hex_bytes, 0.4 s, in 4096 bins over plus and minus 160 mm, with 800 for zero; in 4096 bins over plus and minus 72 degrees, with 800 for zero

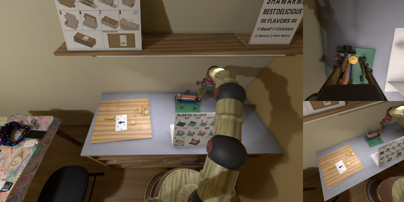R 454 795 673, 0 100 0, 5 0 -100, 36. Base. Camera 932, 0 79 61, 100 0 0

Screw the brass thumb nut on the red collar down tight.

8028027FA7FF8052C1B9E800800800
